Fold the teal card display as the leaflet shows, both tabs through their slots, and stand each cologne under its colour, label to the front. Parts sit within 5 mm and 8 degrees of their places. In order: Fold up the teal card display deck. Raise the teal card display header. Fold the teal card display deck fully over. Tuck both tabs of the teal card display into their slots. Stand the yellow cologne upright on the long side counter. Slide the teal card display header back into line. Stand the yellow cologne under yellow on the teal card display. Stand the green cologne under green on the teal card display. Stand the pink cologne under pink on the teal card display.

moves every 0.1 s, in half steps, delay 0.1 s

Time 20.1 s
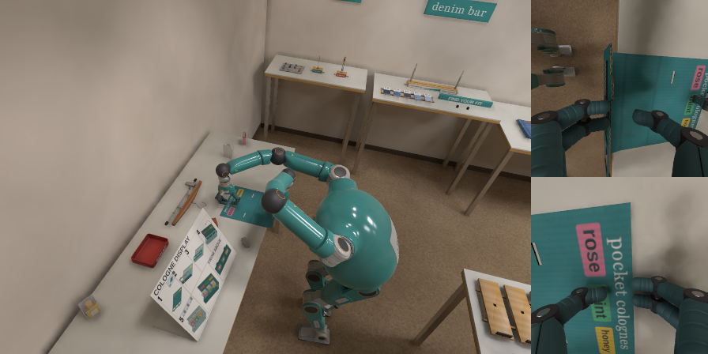C542 R467824557511599497405511528029t500476629i512522630m488523630e530763586 L526807538477597507407476528028t500525630i512480630m488480630e518723466

Rm500502501 L494552502497500484500t500504500i500492501m500492501
L492556503494500477500t500502500i500495500m500495500
L489552504493500475500t500506501i500491500m500491500
L487546505495500479500t500504500
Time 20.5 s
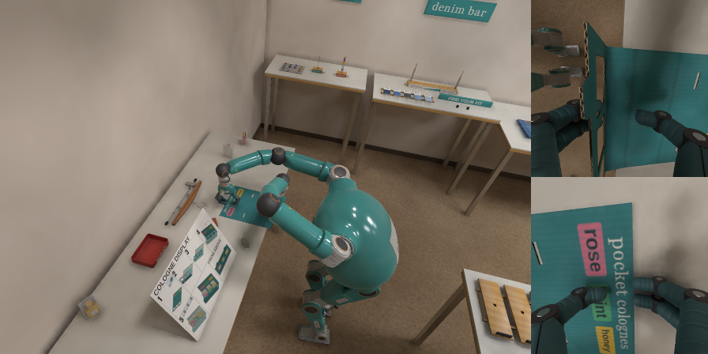C542 R467824557511599497405511528031t500476629i512523630m488523631e530763586 L525818538489599503405488528040t500528630i512471631m488471631e514730468

Rm500501501 L489536504495500485500i500495500
L492524503496500489500m500499499
Rm500500501 L494516502i500501500m500501499
L494512500i500503500m500503500
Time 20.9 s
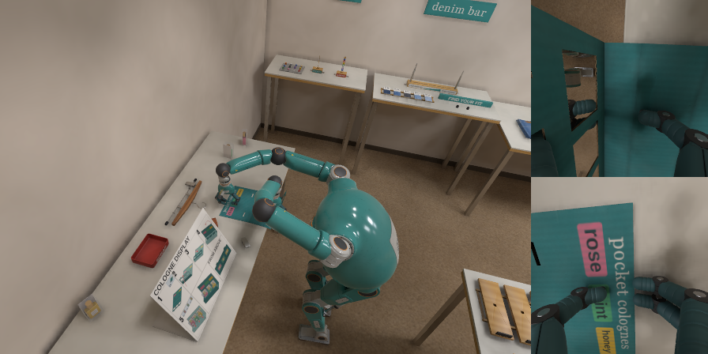C542 R467824557511599497405511528031t500476629i512524631m488524631e530762586 L524824539500600500404500528051t500532630i512464631m488464630e510739469

Li500504500m500504500
Rm500499501 L496510501t500501500i500505500m500505500
Ri500500501 Li500506500m500505500
Rm500499500 Lm500505500
L494510500t500500501
